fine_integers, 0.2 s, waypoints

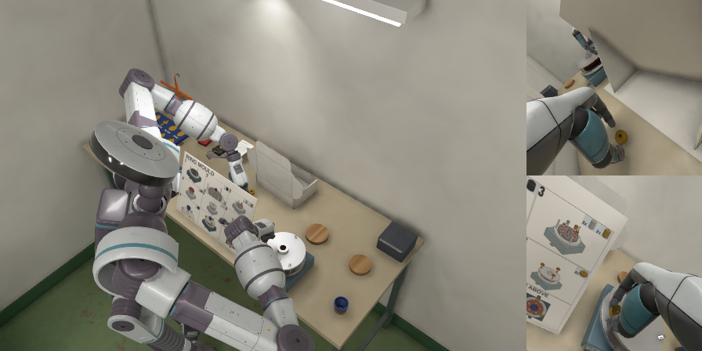R 397 130 935, 0 2 -100, 76 65 1, 8, tips 18 38 153, 26 76 154, 9 55 87. L 315 477 845, 0 0 -100, -42 91 0, 25, tips 21 -26 153, 22 -89 155, 9 -54 93. Base. Camera 387 -939 2440, 2 69 -72, 100 -7 -4
39675,13038,93500,-13149,-28442,-214,757,1842,3761,15325,2645,7572,15423,856,5543,8671,31458,47736,84525,6799,-30665,9,2509,2107,-2637,15321,2209,-8946,15498,885,-5426,9322,0,0,0

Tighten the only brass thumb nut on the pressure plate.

40180,12603,93417,-13285,-28320,-256,1818,2093,3136,15300,2366,8460,15440,855,5541,8595,31546,47639,84524,6724,-30644,-46,2526,2124,-2674,15322,2198,-8870,15495,881,-5380,9307,5,-13,-5
